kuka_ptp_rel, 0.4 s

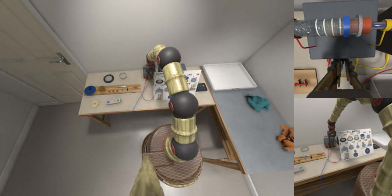R joints -7 44 24 66 0 45 7, 740 95 54, 1 0 -100, 0 -100 0, 10. Torso joints 257. Base. Camera 47 188 928, 45 -4 -89, -8 -100 0

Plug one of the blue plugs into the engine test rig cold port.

GRIP(0.3)
